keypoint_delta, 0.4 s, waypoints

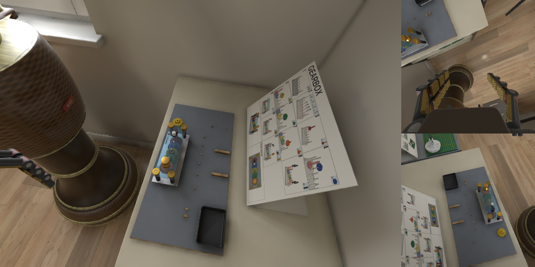R -306 358 84, -1 100 0, -49 0 -87, 100. Base. Camera 606, 5 82 57, 100 -6 0

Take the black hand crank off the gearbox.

R578500584489500439514501566 B500500500
